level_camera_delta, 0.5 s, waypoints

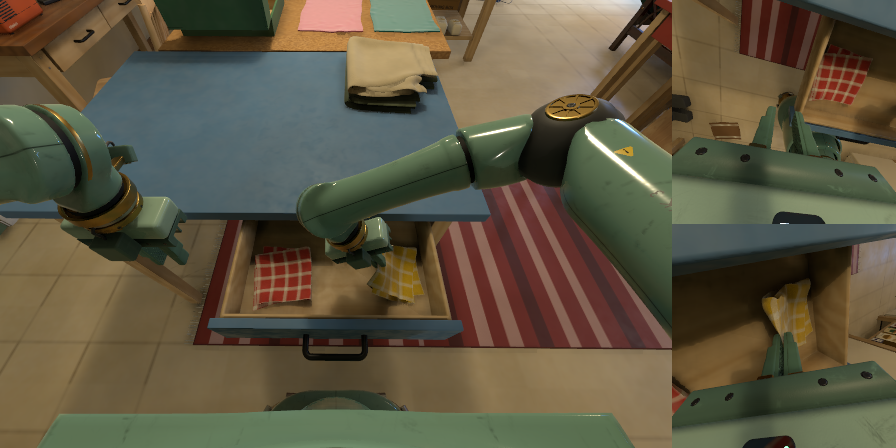R 87 493 226, 50 86 0, 86 -50 0, 3. L -258 368 177, 0 100 0, 100 0 0, 24. Base. Head 0 57. Camera 1229, 0 84 54, 100 0 0

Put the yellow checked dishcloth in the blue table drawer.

R471526500499500481497 L500500500500500500500 B500500500
